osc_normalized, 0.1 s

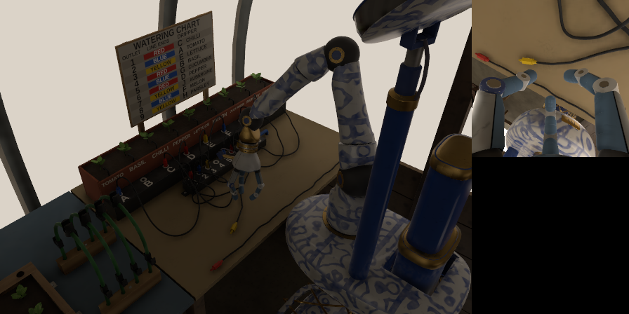R 372 135 84, -14 31 -94, -17 -94 -28, 45, tips 0 -30 147, 26 15 147, -26 15 147. Base. Camera -322 887 1037, 55 -57 -62, -73 -68 -1

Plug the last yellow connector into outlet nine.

[-0.019, 0.050, -0.004, 0.117, -0.034, 0.136, 0.37, 0.000, 0.000, 0.000, 0.000, 0.000, 0.000, 0.000, 0.000, 0.000, 0.000, 0.000, 0.000]
